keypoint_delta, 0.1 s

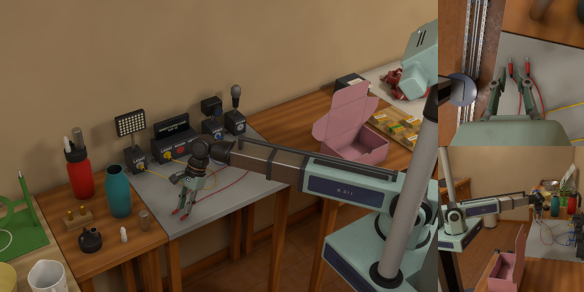R -116 1199 1206, -28 91 -29, -72 0 69, 21. Base. Camera 1248, 0 61 79, 100 0 0

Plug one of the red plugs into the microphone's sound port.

R499524501502500499502500497
